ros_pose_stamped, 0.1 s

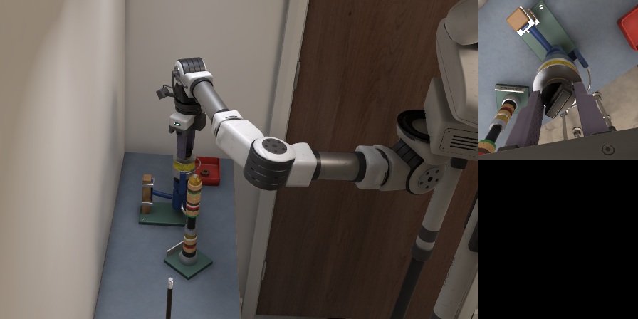R 786 -127 225, 0 0 -100, -26 -97 0, 35. Camera 544 1287 1189, 6 -82 -56, -98 -14 10
pose: {position: {x: 0.7856, y: -0.1271, z: 0.2246}, orientation: {x: 0.992, y: -0.130, z: -0.002, w: 0.001}}
gripper: {position: 0.0347}

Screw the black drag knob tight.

pose: {position: {x: 0.7864, y: -0.1279, z: 0.2236}, orientation: {x: 0.954, y: -0.300, z: -0.002, w: 0.000}}
gripper: {position: 0.0467}
